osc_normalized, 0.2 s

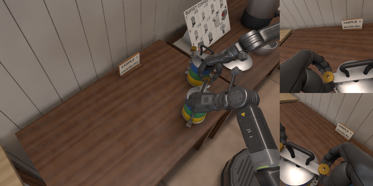R 610 88 190, -7 33 -94, 98 20 0, 22, tips 14 28 124, 24 65 125, 7 64 125, -10 40 60, -21 41 54. L 586 232 190, 13 -31 -94, -92 -40 1, 21, tips 16 -27 125, 24 -63 126, 6 -64 125, -9 -40 60, -21 -40 54. Base. Camera 506 728 883, 35 -47 -81, -81 -58 -1

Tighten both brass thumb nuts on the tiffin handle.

[-0.005, 0.004, 0.001, -0.001, 0.002, -0.418, 0.87, 0.000, 0.000, 0.000, 0.000, 0.000, 0.000, 0.000, 0.000, 0.000, 0.000, 0.007, -0.010, 0.001, -0.001, -0.009, 0.004, 0.001, 0.002, 0.004, -0.012, -0.423, 0.86, 0.000, 0.000, 0.000, 0.000, 0.000, 0.000, 0.000, 0.000, 0.000, 0.000, 0.000, -0.009, 0.000, 0.000, 0.000, 0.000, 0.000, 0.000]
